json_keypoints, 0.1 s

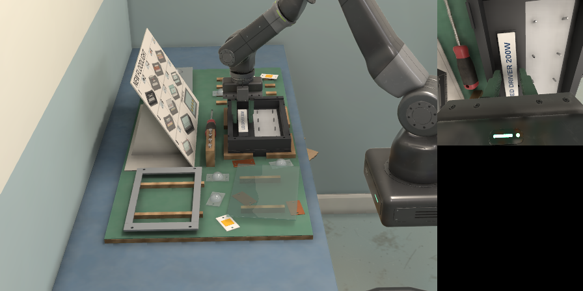R 495 -277 63, 0 0 -100, -100 0 0, 34. Base. Camera 533 1441 932, 2 -87 -49, -100 0 -3
{"arm": {"points": [494.8, -276.6, 183.1, 521.9, -277.2, 63.2, 467.9, -277.0, 63.1]}, "base": [0.0, 0.0, 0.000]}

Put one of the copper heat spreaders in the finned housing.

{"arm": {"points": [494.7, -277.3, 186.2, 525.3, -277.8, 66.3, 464.3, -277.6, 66.2]}, "base": [0.1, 0.0, 0.000]}
